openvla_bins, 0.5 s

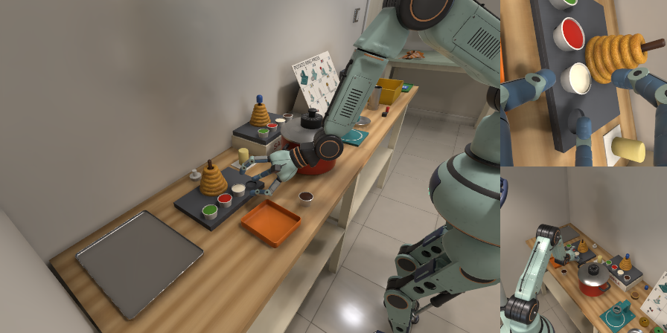R 3 44 787, -82 42 38, -20 -84 51, 63, tips 0 -40 146, 34 20 146, -34 20 146. Base. Camera 545, -5 -83 -55

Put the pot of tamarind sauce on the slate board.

221 131 108 129 146 127 115 128 128 128 128 128 128 128 128 128 128 128 128
